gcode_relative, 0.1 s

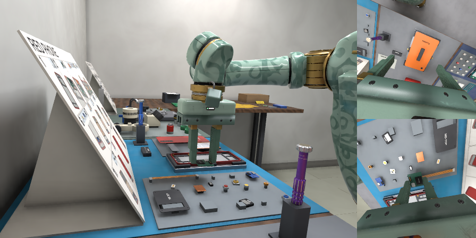R 547 -174 51, 0 0 -100, 99 -17 0, 33. L 535 224 234, 0 0 -100, 0 100 0, 110. Base. Camera 807 268 221, -40 -90 -18, -91 40 5

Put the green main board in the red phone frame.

T1 G91 G1 X-2.7 Y-24.3 Z-2.4 A0.0 B0.5 C0.4 S30.7
